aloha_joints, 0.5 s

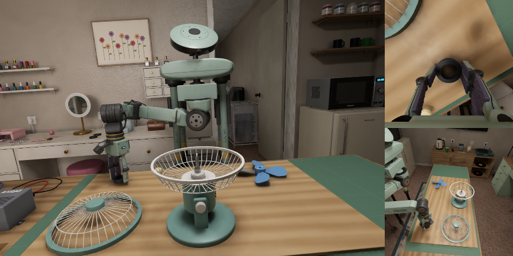R joints 100 99 -81 114 -79 94 48, 553 -301 37, 1 -1 -100, -54 -84 1, 54. Torso joints 573. Base. Camera 1278 49 366, -98 -8 -21, -7 100 -6
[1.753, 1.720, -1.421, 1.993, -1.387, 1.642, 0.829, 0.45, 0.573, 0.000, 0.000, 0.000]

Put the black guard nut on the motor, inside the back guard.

[1.769, 1.787, -1.267, 2.153, -1.470, 1.563, 0.824, 0.40, 0.573, 0.000, 0.000, 0.000]
